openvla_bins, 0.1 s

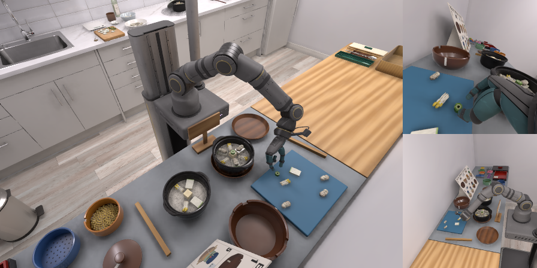R 293 126 796, 23 92 30, -92 31 -24, 13, tips 12 21 104, 13 57 106, 5 36 62. Base. Camera 727, -5 -69 -72

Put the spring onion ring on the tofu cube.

129 134 130 128 128 128 51 129 125 128 128 130 128 128 128 128 128 128 128
